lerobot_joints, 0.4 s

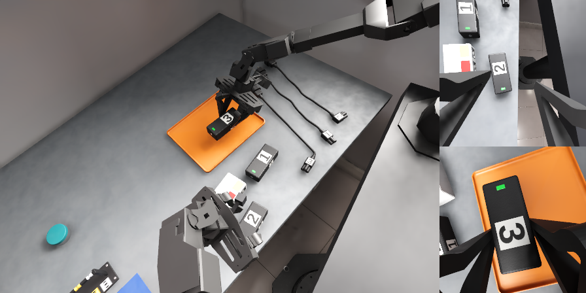R joints 21 39 74 28 52 112, 566 -194 63, 14 45 -88, 97 -26 2, 45. L joints 46 27 80 29 67 104, 350 44 136, -21 -42 -88, -93 38 4, 61. Camera 266 140 660, 38 -35 -85, -81 -57 -13
{"right_j1.pos": 21.1, "right_j2.pos": 38.7, "right_j3.pos": 73.7, "right_j4.pos": 27.8, "right_j5.pos": 52.5, "right_j6.pos": 111.5, "right_grip.pos": 68, "left_j1.pos": 45.7, "left_j2.pos": 26.9, "left_j3.pos": 79.7, "left_j4.pos": 29.0, "left_j5.pos": 66.7, "left_j6.pos": 104.0, "left_grip.pos": 92}

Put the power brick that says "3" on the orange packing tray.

{"right_j1.pos": 19.9, "right_j2.pos": 45.4, "right_j3.pos": 68.1, "right_j4.pos": 28.1, "right_j5.pos": 53.3, "right_j6.pos": 109.7, "right_grip.pos": 52, "left_j1.pos": 45.7, "left_j2.pos": 26.9, "left_j3.pos": 79.7, "left_j4.pos": 29.0, "left_j5.pos": 66.7, "left_j6.pos": 104.0, "left_grip.pos": 92}
